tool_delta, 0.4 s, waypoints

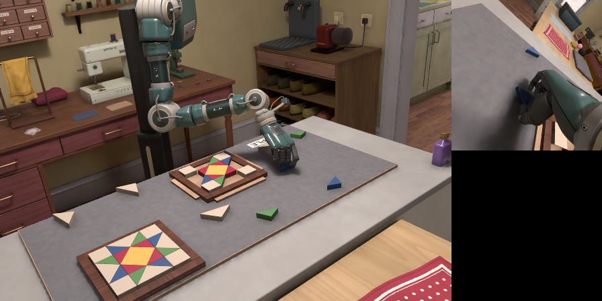R 132 640 1225, 0 100 0, 55 0 -83, 22, tips 17 21 107, 17 73 108, 7 44 74, -10 40 66, -22 39 59. Base. Camera 664, -4 42 90, 100 9 0

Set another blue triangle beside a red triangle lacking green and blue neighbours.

R501499505500500500499t500500500i500500500m500500499r500500499l500500500
